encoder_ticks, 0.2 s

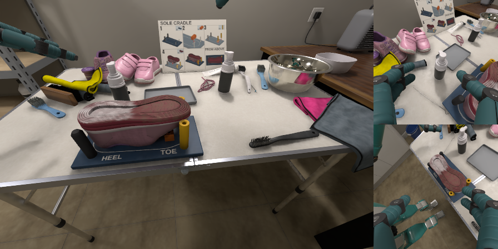R joints 109 75 -81 124 -66 49 -77, 406 -54 321, 4 58 -81, 81 -49 -31, 92, tips 0 -55 145, 12 54 147, -12 54 147. L joints 31 42 3 107 -114 63 -111, 574 246 201, 64 -54 -54, -64 -77 1, 75, tips 0 47 145, 12 -45 146, -12 -45 146. Torso joints 446. Base. Head -6 41. Camera 189 -9 294, 75 -8 -66, -10 -99 0
3290,2905,1126,3460,1294,2603,1176,92,0,-55,145,12,54,147,-12,54,147,2398,2527,2082,3267,745,2765,789,75,0,47,145,12,-45,146,-12,-45,146,446,0,0,2048,1980,2518

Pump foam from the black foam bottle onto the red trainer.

3286,2905,1131,3456,1304,2608,1156,92,0,-56,145,12,55,147,-12,54,147,2398,2527,2082,3267,745,2765,789,75,0,47,145,12,-46,146,-12,-46,146,446,0,0,2048,1980,2518
